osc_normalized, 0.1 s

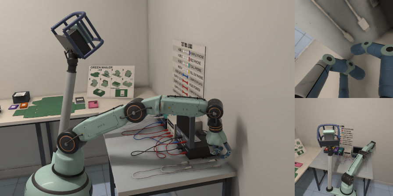R 628 -274 60, 14 5 -99, 94 30 14, 32, tips 0 29 102, 19 11 132, -19 11 133. Base. Camera 58 -1286 710, 22 93 -30, 97 -24 -2

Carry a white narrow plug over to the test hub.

[0.001, 0.014, -0.038, 0.000, 0.000, 0.000, 0.54, 0.000, 0.000, 0.000, 0.000, 0.000, 0.000, 0.000, 0.000, 0.000, 0.000, 0.000, 0.000]
